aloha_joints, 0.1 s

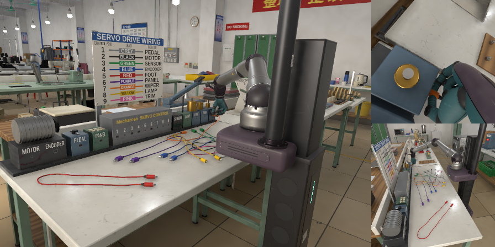R joints 58 69 40 50 128 -59 -106, 575 -459 41, 15 37 -92, -2 -93 -38, 1, tips 18 35 106, 19 56 108, 6 45 63, -10 43 56, -22 42 51. Torso joints 648. Base. Camera -344 894 403, 63 -74 -25, -75 -66 4
[1.011, 1.212, 0.691, 0.868, 2.240, -1.029, -1.857, 0.01, 0.018, 0.035, 0.106, 0.019, 0.056, 0.108, 0.006, 0.045, 0.063, -0.010, 0.043, 0.056, -0.022, 0.042, 0.051, 0.648, 0.000, 0.000, 0.000]

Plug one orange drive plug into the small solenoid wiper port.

[1.010, 1.214, 0.692, 0.863, 2.240, -1.031, -1.862, 0.00, 0.019, 0.041, 0.104, 0.020, 0.050, 0.105, 0.006, 0.045, 0.063, -0.011, 0.043, 0.056, -0.022, 0.042, 0.051, 0.648, 0.000, 0.000, -0.001]
